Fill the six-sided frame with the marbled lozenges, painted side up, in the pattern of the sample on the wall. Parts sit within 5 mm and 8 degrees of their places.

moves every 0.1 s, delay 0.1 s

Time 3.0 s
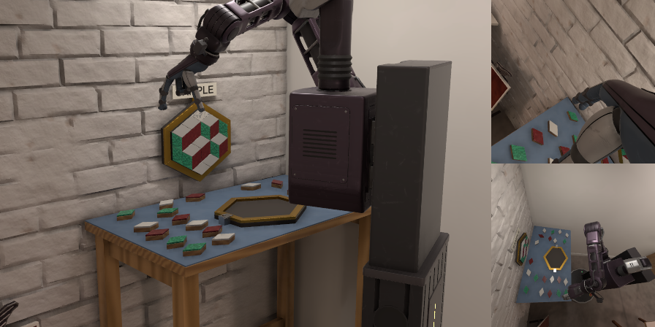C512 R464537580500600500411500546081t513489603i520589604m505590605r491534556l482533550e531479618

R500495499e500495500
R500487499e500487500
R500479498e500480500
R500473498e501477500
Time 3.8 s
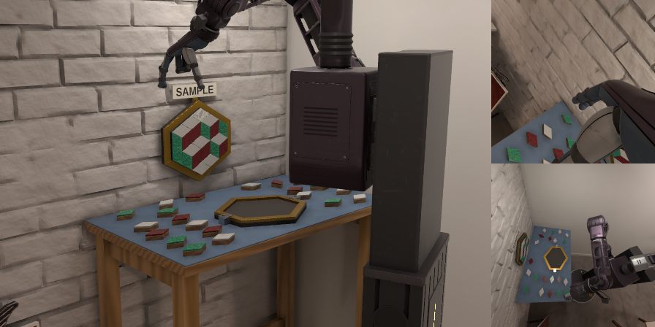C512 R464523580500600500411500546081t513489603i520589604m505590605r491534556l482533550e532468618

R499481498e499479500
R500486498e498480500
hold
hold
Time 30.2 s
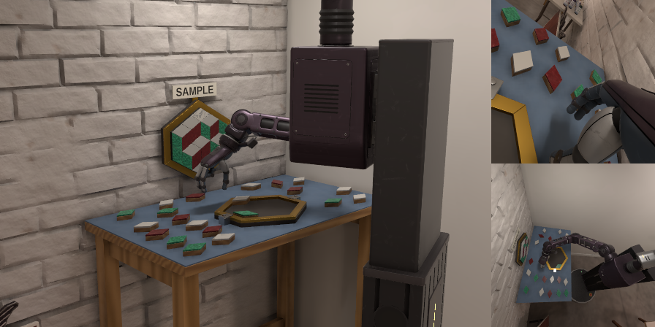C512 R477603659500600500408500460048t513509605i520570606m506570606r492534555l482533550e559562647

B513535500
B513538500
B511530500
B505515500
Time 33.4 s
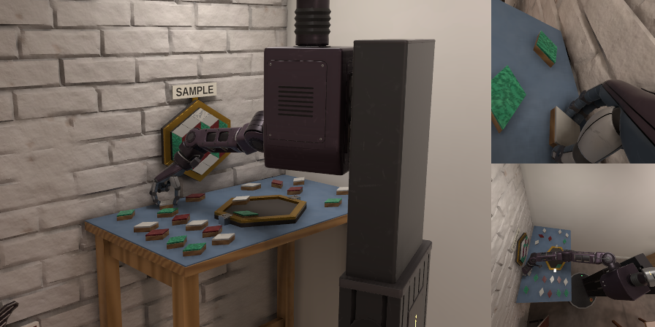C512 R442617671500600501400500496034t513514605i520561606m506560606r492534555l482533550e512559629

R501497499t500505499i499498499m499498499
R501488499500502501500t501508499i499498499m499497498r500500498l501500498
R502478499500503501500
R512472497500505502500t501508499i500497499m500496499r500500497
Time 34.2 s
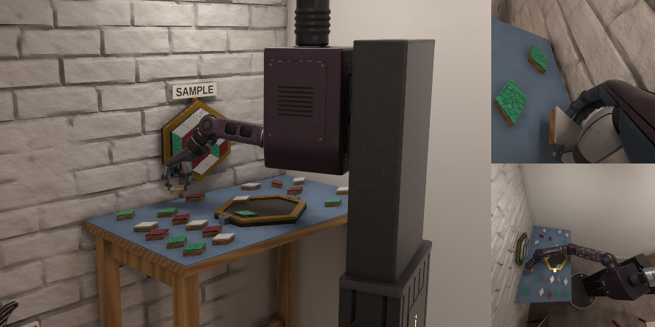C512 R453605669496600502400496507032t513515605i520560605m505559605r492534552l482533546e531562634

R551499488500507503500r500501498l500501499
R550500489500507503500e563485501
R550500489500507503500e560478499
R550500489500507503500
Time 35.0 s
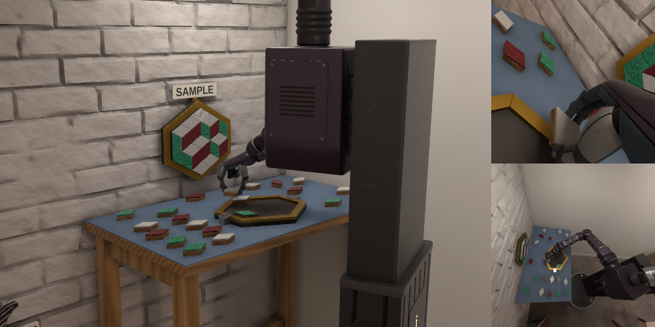C512 R491605661487599505405486527032t513515605i520560605m505559605r492535550l482534545e579550632

hold
hold
hold
hold
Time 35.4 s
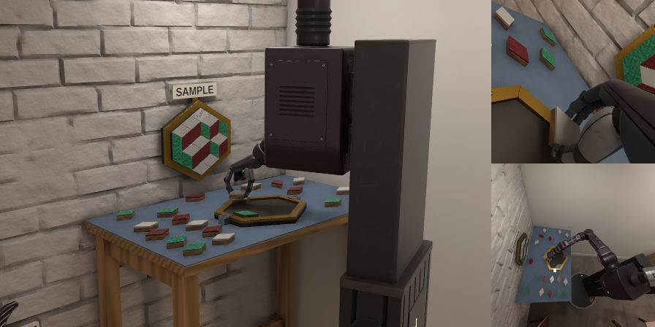C512 R494607660487599505405486529032t513515605i520560605m505559605r492535550l482534545e583550630

R499511499501499499500
R499521499502498498500
R499519500
R499510501
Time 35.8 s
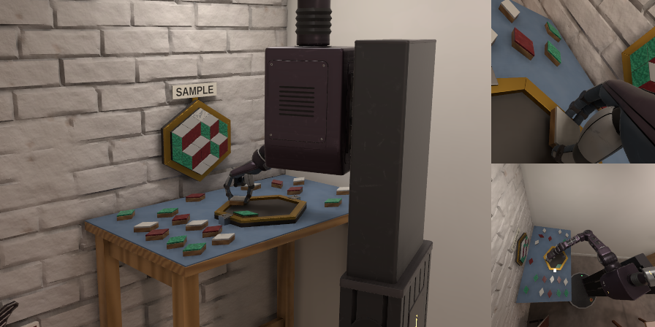C512 R494612660488599506405487527032t513515605i520560605m505559605r492535550l482534545e581552630

hold
Rt499507499
hold
hold
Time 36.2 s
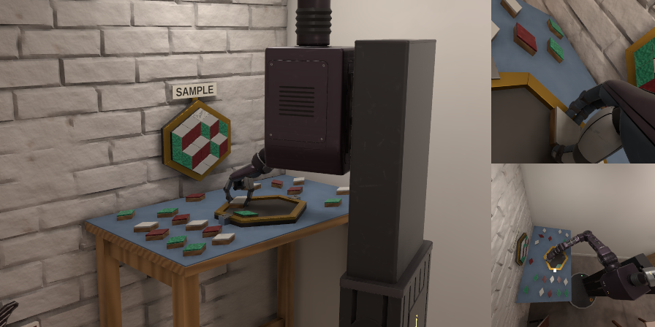C512 R494613661488599507405487527032t513515605i520560605m505559605r492535550l482534545e581553630

hold
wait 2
R499501500
hold
R499500499
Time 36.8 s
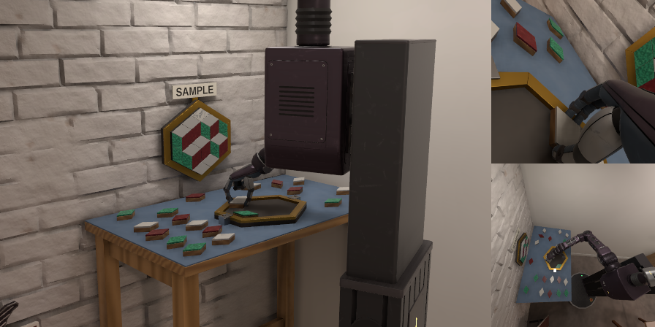C512 R494613661488599507405487527032t512515605i520560605m505559605r492535550l482534545e580553630

hold
hold
Rt500504500i500498500m500498500
Rt501500500i500501500m500499500
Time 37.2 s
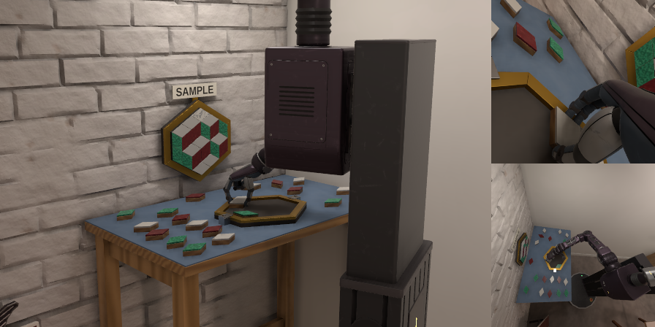C512 R494613661488599506405487527032t512515605i520559605m505559605r492535550l482534545e580553630

Rt500498500i500502500m500502500
Rt500496500i500504500m500504500
Rt500492500i500508500m500511500r500500501l500500501
Rt500495500i500508500r500499502l500499502
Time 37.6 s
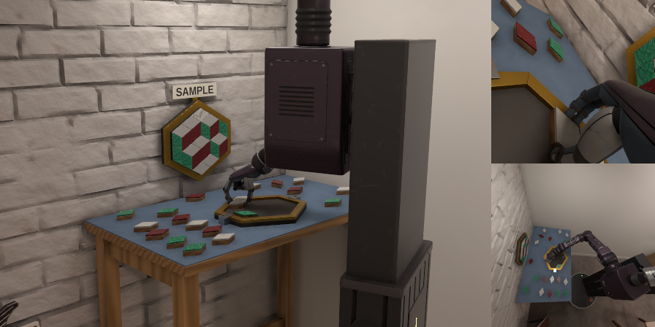C512 R494614661488599506405487527038t512512605i520563605m505562606r492535550l482534545e580554630

Rt500498500m500506499r500498503l500499503
Rm500501499l500499503
R498500500t500501500r500500502
R495500501
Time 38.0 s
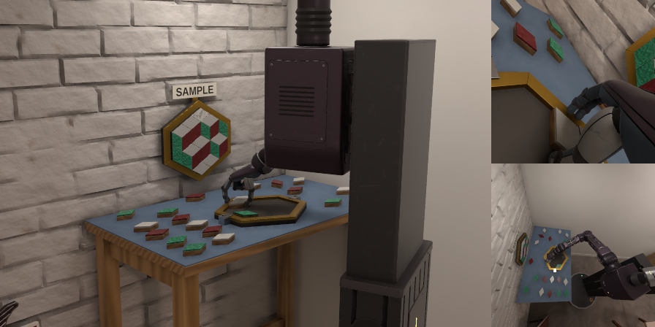C512 R494614661488599506405487527049t512508605i520569605m505570605r492533553l482533549e580554630

R493500501r500500501l500500501
R493499500r499501502
R497499499
R502498497
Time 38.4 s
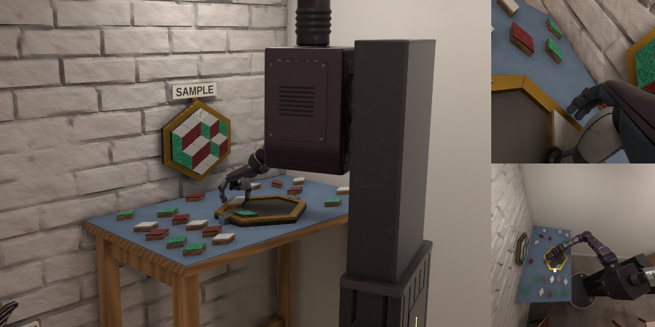C512 R491614662488599506405487527049t512508605i520570605m505570605r492533555l482533550e579555630

R504490497
R503477498500499500500
R495474498499498499500
R482484495499497498500
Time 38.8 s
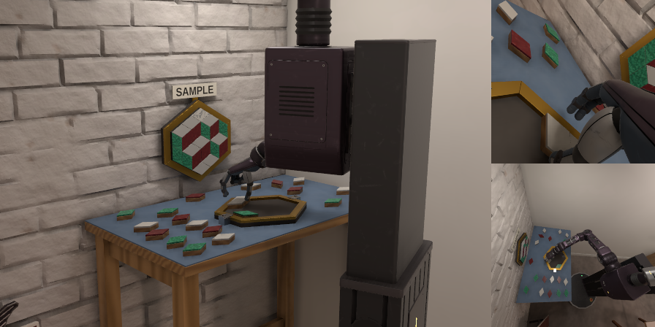C512 R493608661488599506404487527048t512509605i520570605m505570605r491534555l482533550e580551631

R469494493499496498500
R457498491499496498500
R450499490499496498500
R447499489500496498500
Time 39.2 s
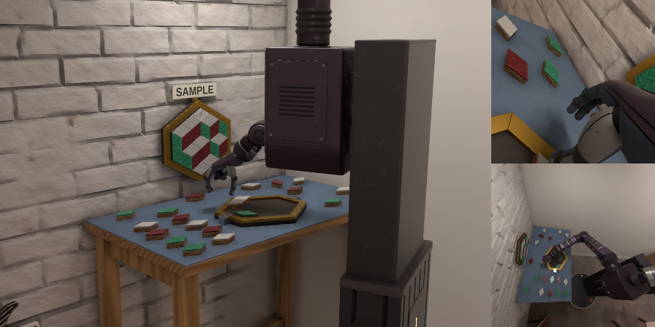C512 R479605658491600504403490522048t512509605i520570605m505570605r491534555l482533550e572554634

R447499489500496498500
R447498488500496498500
R448498488499497499500
R448499488499497499500
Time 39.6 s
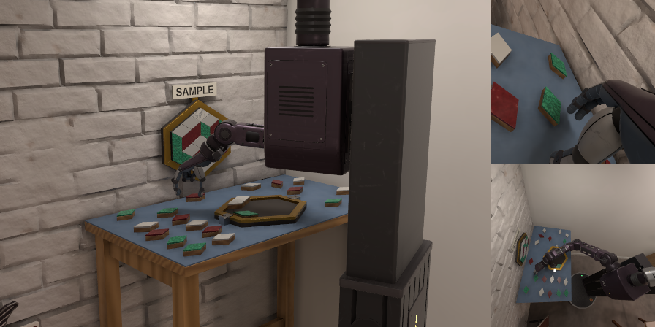C512 R457605654494600503402494516048t512509605i520570605m505570605r491534555l482533550e550565633

R449499489500496498500
R449499489500496498500
R449499489500496499500
R449499488500496499500
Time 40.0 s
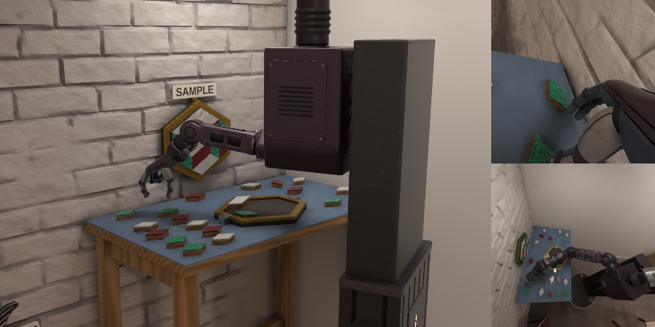C512 R436605650497600501401497511048t512509605i520570605m505570605r491534555l482533550e527567630

R454506490500497499500
R463519492499497498500
R477522494
R490513497500499500500
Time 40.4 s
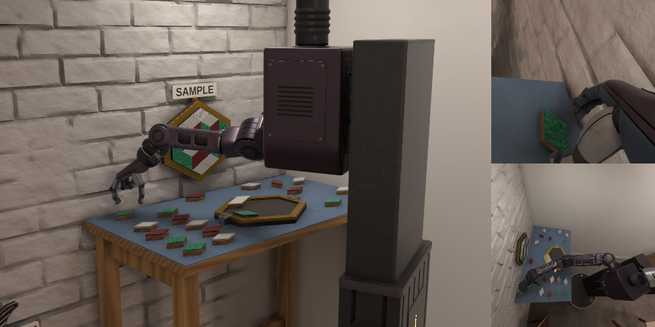C512 R418610646500600499400500506048t512509605i520570605m505570605r491534555l482533550e505562623

hold
hold
R501500499
R500501498t500504500i500495500m500495500
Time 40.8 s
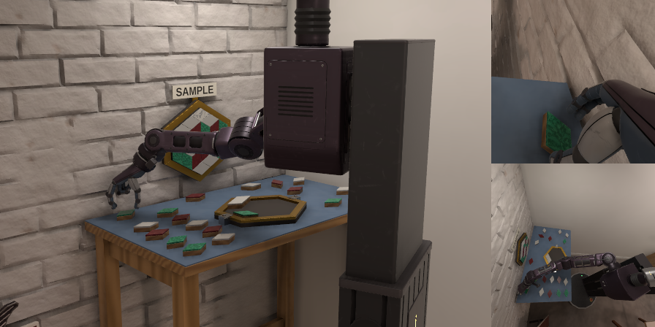C512 R417612646500600500400500505048t512509605i520570605m505570605r491534555l482533550e501561620

R501509498501499500500
R502516498t500504500i500495500m500495500
R502513499t500504500i500495500m500495500
Rt500504500i500495500m500495500
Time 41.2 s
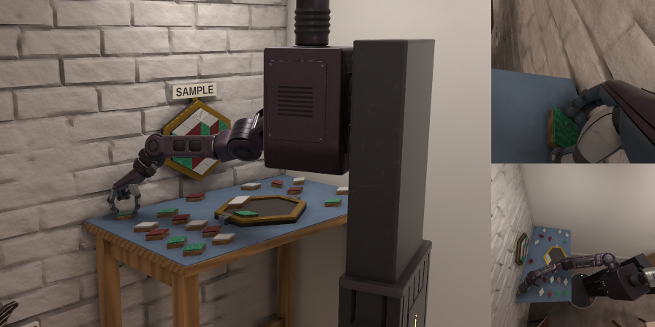C512 R417617646500600500400500505039t512512605i520564605m505565605r491534555l482533550e500562619

Rt500504500i500495500m500495500
Rt500505500i500495500m500495500
Rt500502500i500499500m500499500
R500497498t501507498i499498499m500499499r500500499l501500499
R500488498501503500500m500499499r500500497l501500498
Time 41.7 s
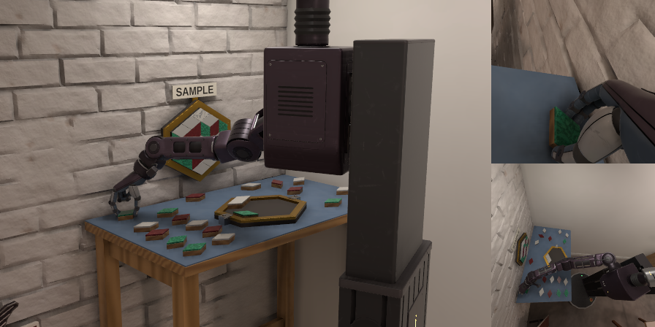C512 R417617646500600500400500505033t512514605i520560606m505560605r491534555l482533550e500562619

R502479499501507500500t501508498i499496499m500496499
R513472503501512501500t500507499l500500498
R526471506501515501500r500500498l500500498
R541480510501517502500r500500498
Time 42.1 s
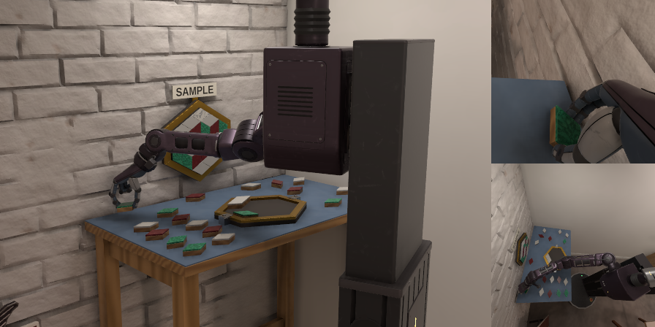C512 R419610646499600501401499514032t513516604i520560605m505560605r491534553l482533548e505564622

R550492513501517502500
R555498515501517501500r500501498l500501499
R555499514501517501500
R555500514501517501500
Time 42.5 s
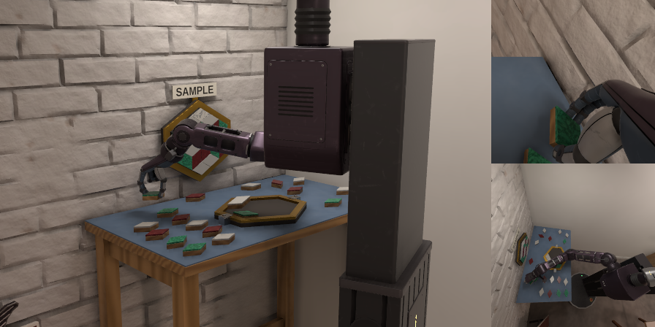C512 R438605652497600504407496537032t513516604i520560605m505560605r491534551l482533546e526569628

R555500514501517501500
R556500515501517501500
R556500515501517501500
R555500515501517501500
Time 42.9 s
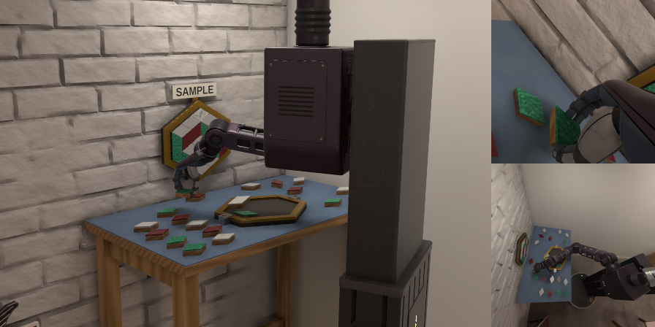C512 R461605658496600506419494559032t512516604i520560605m505560605r491535550l482534546e548569630

R554500515501517501500
R554500515502517501500
R555500515502517501500
R555500515501517501500
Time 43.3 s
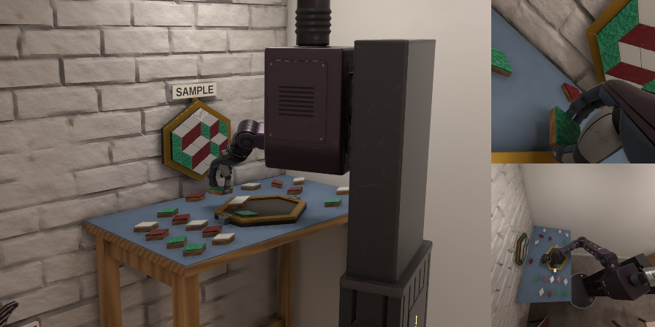C512 R484605665496600509436491576032t512516604i520560605m505560605r491535550l482534546e567564630

R555500515501517501500
R555500515501518501500
R553501515501518501500
R545505512501518501500
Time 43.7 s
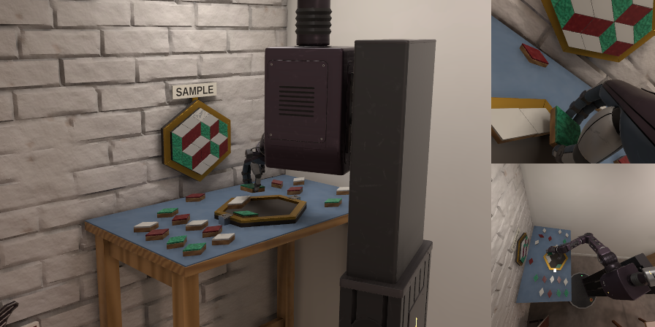C512 R507605671496599511457488589032t512516604i520560605m505560605r491535550l482534546e584559625

R535508509501517500500
R519507505501511500500
R506503502
hold
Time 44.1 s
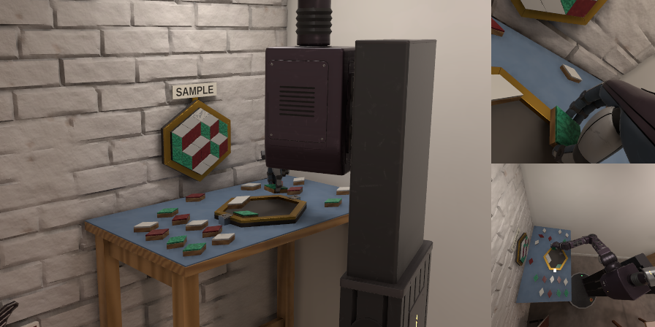C512 R521607676497599513477486596032t512516604i520560605m505560605r491535550l482534546e590562617

R499500499500500499500
hold
hold
R499511500501500499500
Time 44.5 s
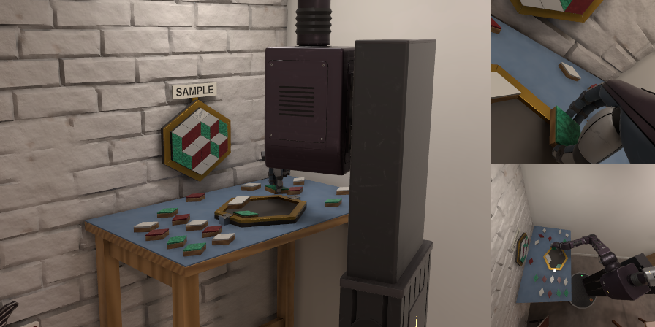C512 R522607676497599514478486596032t512516604i520560605m505560605r491535550l482534546e589562617

R498520500501501498500
R499518500501501498500
R500509501
R501504500
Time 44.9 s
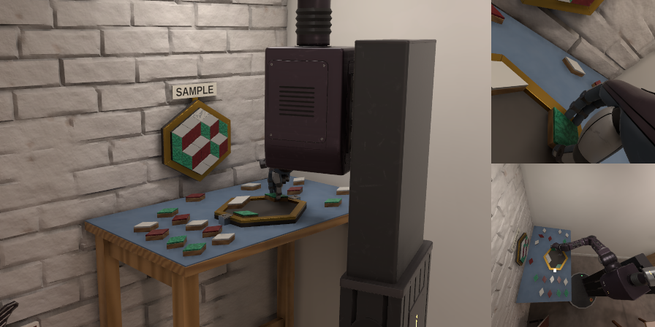C512 R521612676499599515478485597029t513518604i519558605m505559605r491535550l482534546e588565616

hold
hold
hold
hold
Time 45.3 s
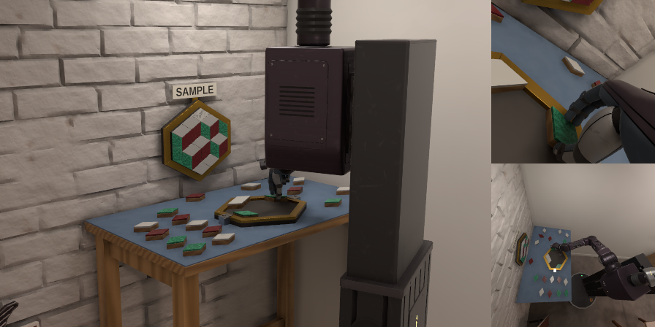C512 R522613676499599516478485596028t513518604i519558605m505560605r491535550l482534546e588565616

hold
hold
R499500499
hold
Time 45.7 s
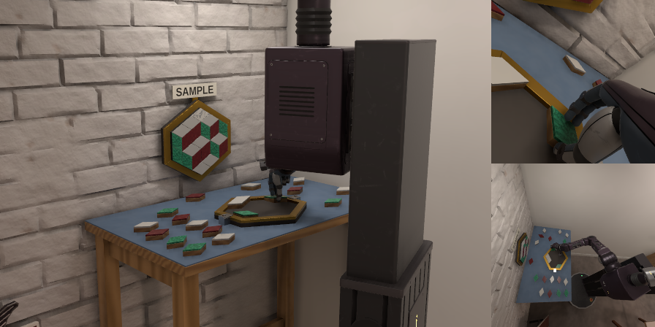C512 R522613676500599515478485596028t513518604i519558605m505560605r491535550l482534546e588565616

hold
hold
hold
hold
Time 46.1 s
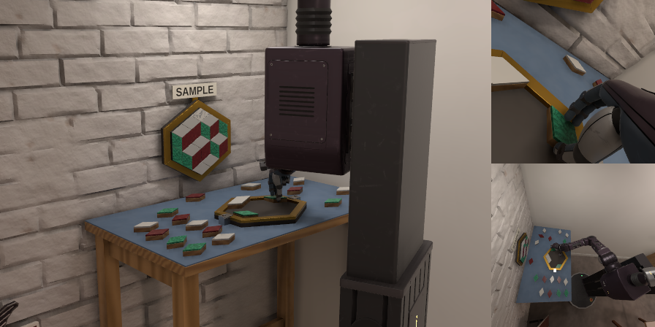C512 R522614676500599515478485596028t512518604i519558605m505560605r491535550l482534546e587565616

R500502499t500502500i500499500m500498500
R500500499t500499500m500499500
Rt500497500i500502500m500502500
R500500499t500495500i500504500m500504500
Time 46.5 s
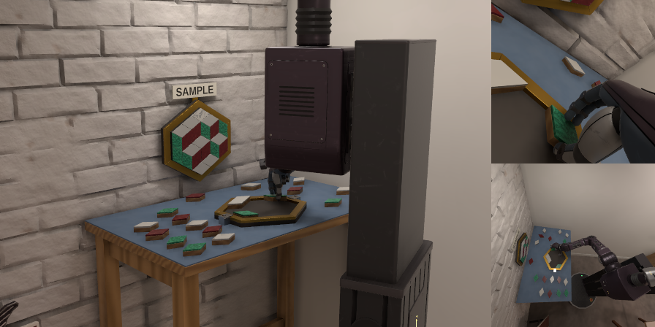C512 R522613676499599515478485596029t512518604i519558605m506560605r491535550l482534546e588565616

Rt500492500i500510500m500509500r500500501l500500501
Rt500494500i500511500m500508500r500500502l500499502
Rr500500503l501499503
R499499499i500503500
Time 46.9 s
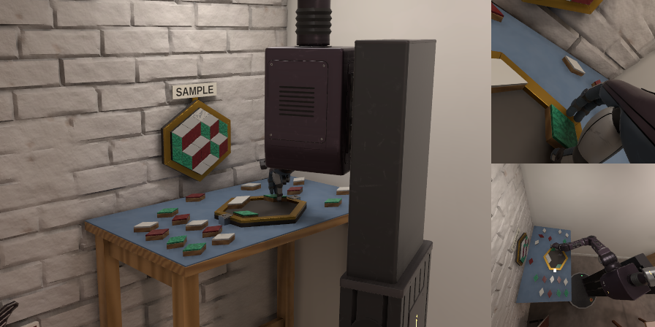C512 R522613676500599515478485596044t512511604i519567605m506568605r492535551l481534546e588565616

Rr500500502l501499502
R492499499r500500502l500500502
R481498500e487502510
R474499506
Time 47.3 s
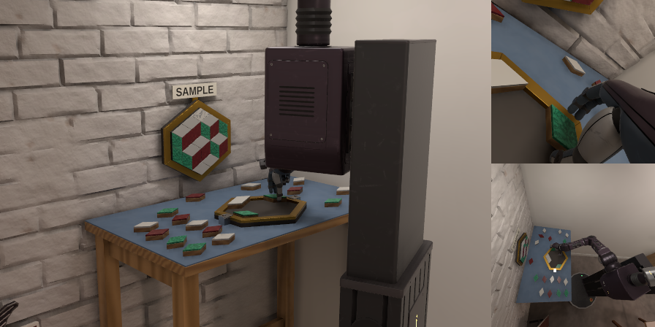C512 R521613676500599515478485597048t512509604i519570605m506570605r492534554l482533549e587565617

R476501515r500499501
R485502517
R498501511
R505500504
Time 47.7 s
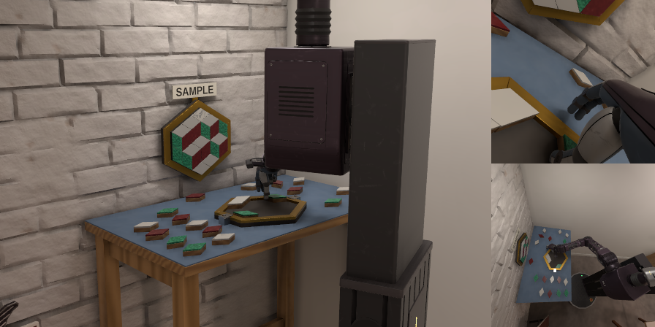C512 R512613681500599515478485597048t512509604i519570605m506570605r492534555l482533550e579567622

R507499500
R504499499
hold
R498499500
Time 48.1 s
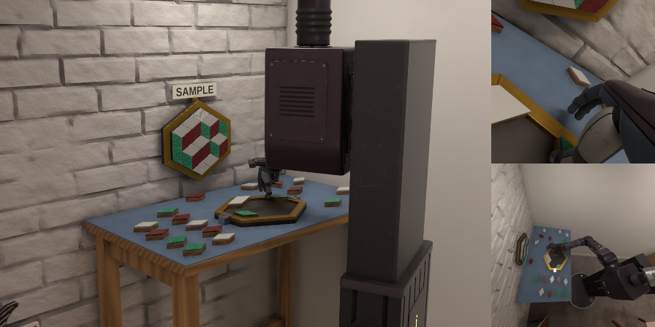C512 R514613682500599515478485596048t513509604i519570605m506570605r492534555l482533550e580566622

R496498499
R495498498
R496498498
hold
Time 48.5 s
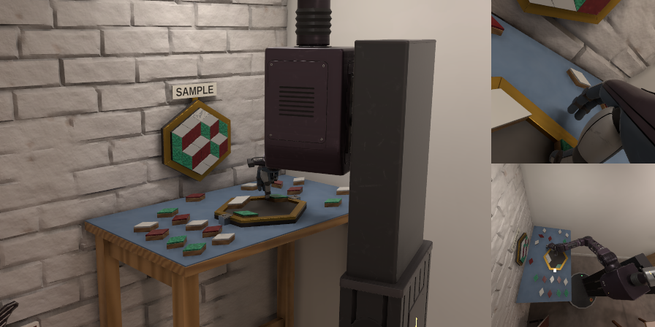C512 R513612682500599515478485596048t513509604i519570605m506570605r492534555l482533550e579566622

hold
hold
R500486499499497500500
R498473500498494499500
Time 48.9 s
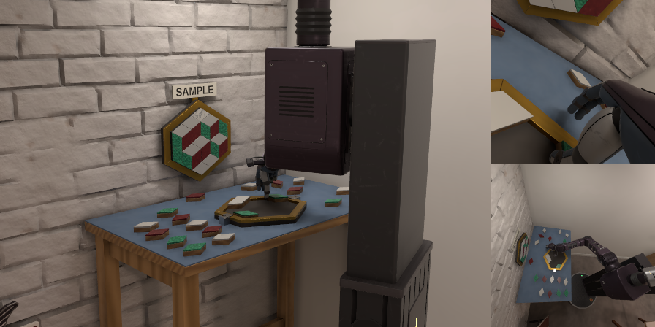C512 R513612682500599515478486596048t512509604i519570605m506570605r492533555l482533550e579566622

R490476502496490499500e501476516
R480489504494488499500e491481518
R469495507494487499500e480487520
R463496508494487499500
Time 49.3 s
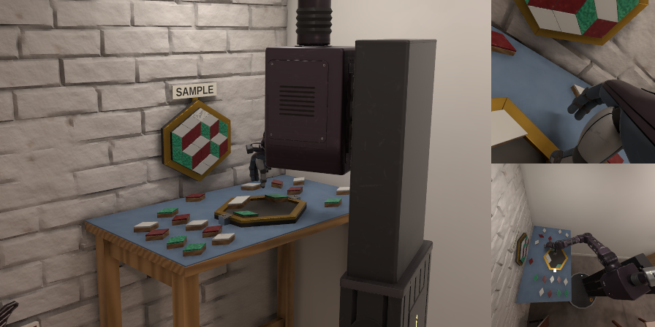C512 R508604683499600508464492593048t512509604i519570605m506570605r492533555l482533550e579558628

R466495508494486499500
R474496505495487499500
R485497503497492500500
hold
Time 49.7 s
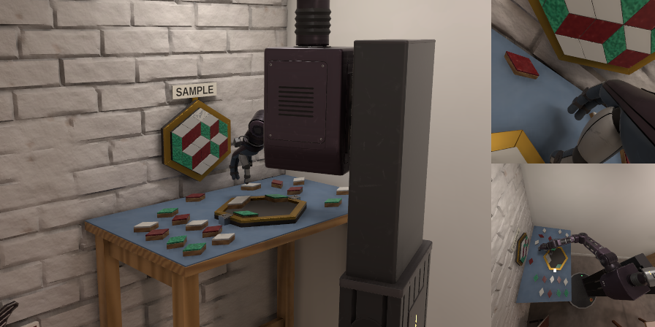C512 R495603686500600501447500585048t512509604i519570605m506570605r492533555l482533550e568556634

hold
hold
hold
hold
B500500493
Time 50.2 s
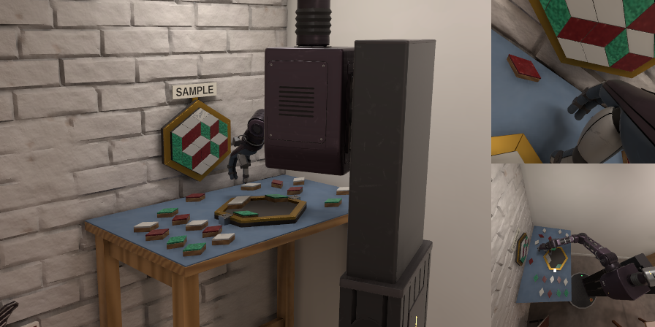C512 R495603686500600500447500585048t512509604i519570605m506570605r492533555l482533550e567556635

B500500479
B500501464
B501502452
B501502441
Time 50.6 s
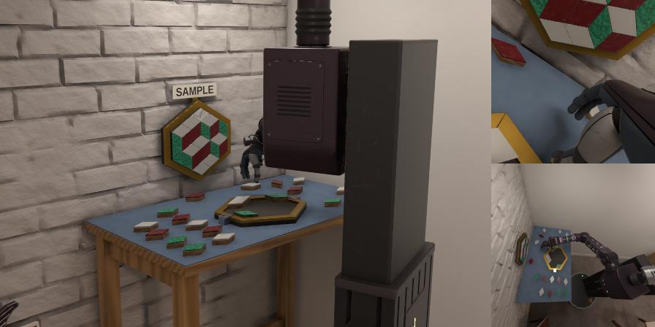C512 R507603689500600500453500588048t512509604i519570605m506570605r492533555l482533550e573556633

B501502433
B500502427
B501502426
B501502427
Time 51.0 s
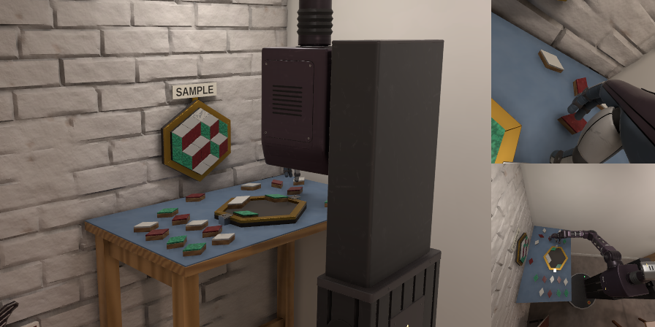C512 R540603692500600500472500596048t512509604i519570605m506570605r492533555l482533550e592556624

B501502433
B500501441
B500501452
B500501465
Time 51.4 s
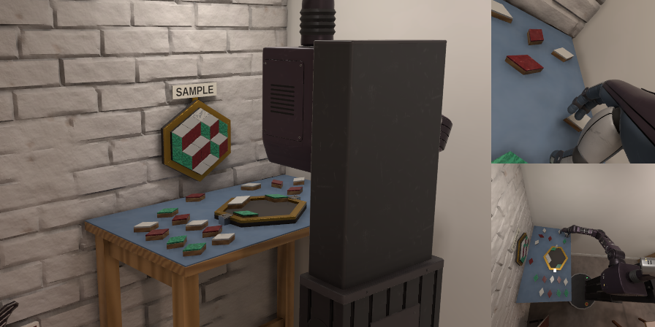C512 R571603689500600500491500600048t512509604i519570605m506570605r492533555l482533550e611556611

B500501478
hold
hold
hold
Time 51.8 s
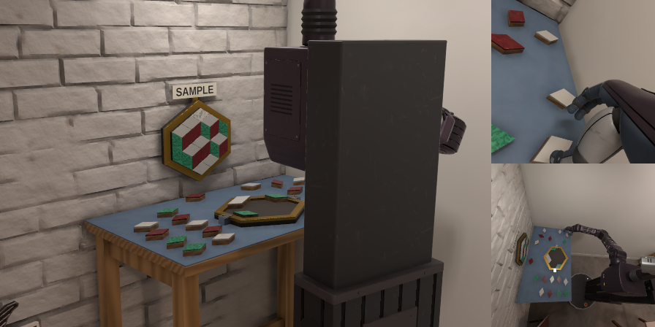C512 R580603686500600500497500600048t512509604i519570605m506570605r492533555l482533550e617556605

hold
hold
R498503511500498500500
R497506524500496500500
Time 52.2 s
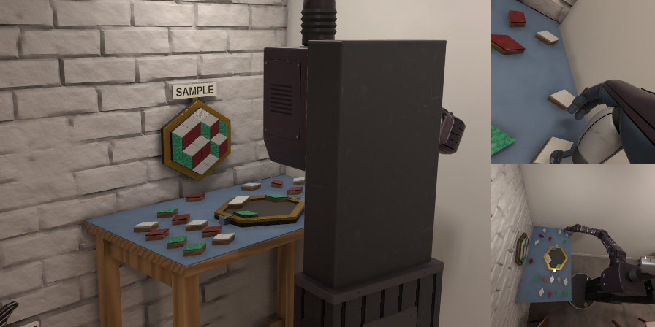C512 R580603687500600500496500600048t512509604i519570605m506570605r492533555l482533550e617556605

R496505539500495500500
R495504546500494500500
R495513542501494500500
R496522532501495499500
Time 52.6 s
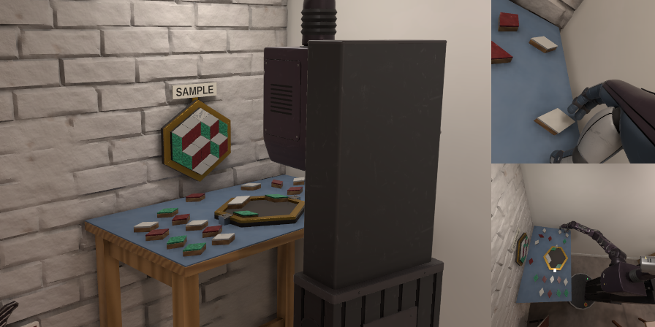C512 R578606703499600499488501599048t512509604i519570605m506570605r492533555l482533550e605559615

R497518516501497499500
R498507505
hold
hold
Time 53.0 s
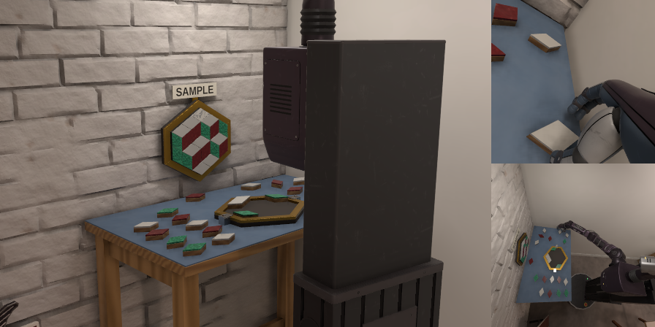C512 R578612710500600500485500599048t512509604i519570605m506570605r492533555l482533550e593560621

hold
hold
hold
R500498498
hold
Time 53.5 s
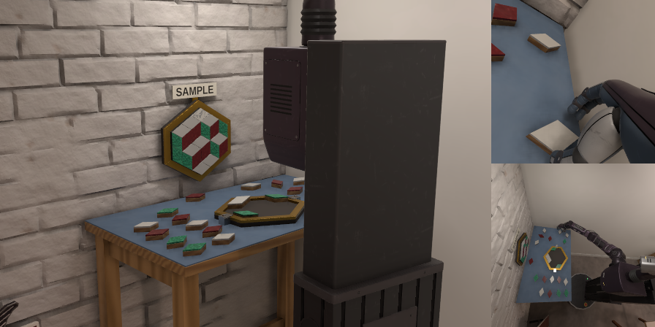C512 R578612710500600500485500599048t512509604i519570605m506570605r492533555l482533550e593560621

hold
hold
R500510498t500506500i501494500m500495500
R500518497
